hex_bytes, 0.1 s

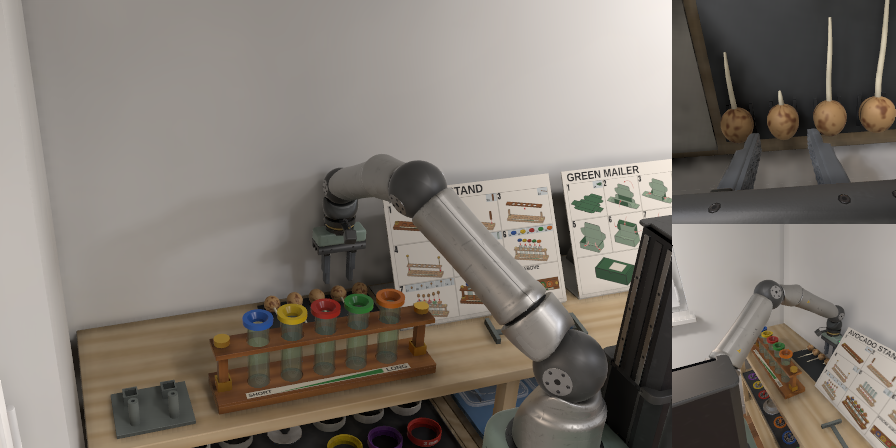R 33 919 1563, 0 100 0, -94 0 -33, 44. Base. Camera 985, 1 45 89, 100 -3 0

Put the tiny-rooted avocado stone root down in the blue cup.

80380C8518007FE7E1995800800800
